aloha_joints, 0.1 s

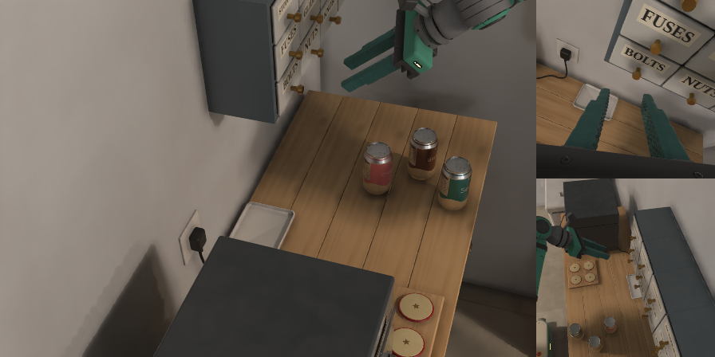R joints 54 104 -61 120 -109 89 50, 675 22 464, 76 0 -65, 19 -96 22, 43. Camera 389 1100 1260, 29 -67 -69, -94 -34 -6
[0.948, 1.816, -1.066, 2.101, -1.904, 1.550, 0.877, 0.34]

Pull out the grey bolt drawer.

[0.964, 1.759, -1.058, 2.136, -2.002, 1.546, 1.084, 0.31]
